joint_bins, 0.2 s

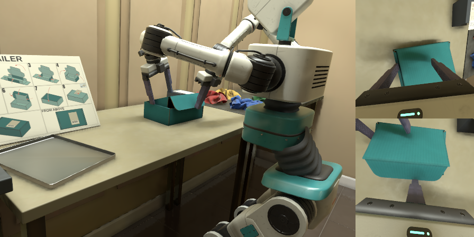R joints 135 2 -122 112 -73 55 101, 408 5 82, 34 -2 -94, -7 -100 0, 0. L joints 104 29 -101 72 -61 77 41, 556 97 110, -1 -35 -94, 2 -94 35, 113. Torso joints 252. Base. Camera -286 968 334, 62 -74 -26, -75 -66 8

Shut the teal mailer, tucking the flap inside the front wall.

128 128 129 127 129 129 127 0 128 128 128 128 128 128 128 227 128 128 128 128
